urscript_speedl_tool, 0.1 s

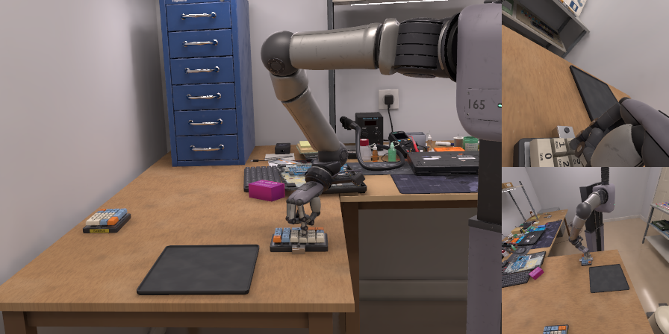R 96 424 1251, -9 97 -22, -77 -21 -61, 0, tips 18 37 67, 15 38 104, 5 37 63, -9 34 55. Base. Camera 464, -1 21 98, 100 5 0

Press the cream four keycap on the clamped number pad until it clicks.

speedl(in_tool([0.002, -0.011, 0.020, 0.00, 0.00, 0.00]), a=5)
rq_move(255)
set_thumb([0.000, 0.000, 0.000])
set_index([0.000, 0.000, 0.000])
set_middle([0.000, 0.000, 0.000])
set_ring([0.000, 0.000, 0.000])
set_base([0.000, 0.000, 0.00])
